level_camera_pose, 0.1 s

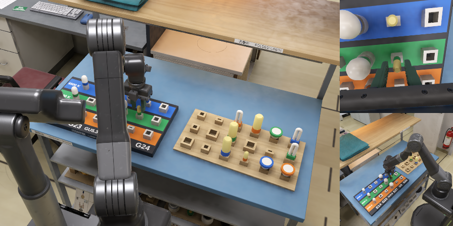R -120 1055 1079, 0 100 0, 93 0 -37, 31. Base. Camera 1997, 1 71 70, 100 -1 0
R470764520500600500593500463031 B500500500

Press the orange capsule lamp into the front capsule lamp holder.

R471755519500600500593500463032
